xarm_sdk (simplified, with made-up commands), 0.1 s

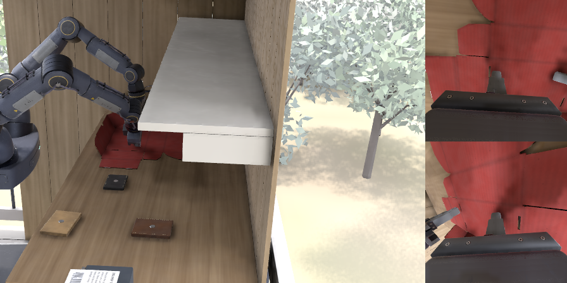R 568 -29 15, 8 58 -81, -10 -80 -59, 0. L 582 127 32, 13 -1 -99, -13 -99 0, 0. Base. Camera 583 -1995 836, 13 92 -38, 99 -12 5
right.set_servo_cartesian([567.5, -28.8, 15.2, -144.1, -0.4, -7.5])
right.set_gripper_position(0)
left.set_servo_cartesian([581.6, 126.7, 31.9, -179.8, -7.3, -7.6])
left.set_gripper_position(0)
base.move(0.0, 0.0, 0.0)

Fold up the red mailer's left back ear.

right.set_servo_cartesian([565.5, -30.0, 1.7, -145.2, 0.1, -7.4])
left.set_servo_cartesian([613.9, 158.7, 33.4, -179.9, -4.7, -7.6])
left.set_gripper_position(3)
base.move(-0.1, 0.0, 0.0)
